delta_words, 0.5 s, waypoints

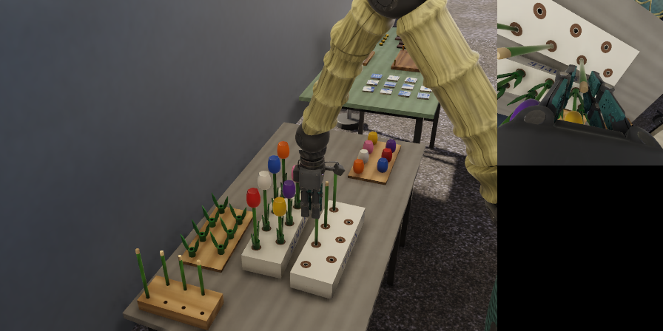R 131 853 1123, 0 100 0, -29 0 -96, 25. Base. Camera 1043, -3 53 85, 100 5 0

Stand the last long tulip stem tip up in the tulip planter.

R left 14 up 80 near 5 tipaway 0 B500500500
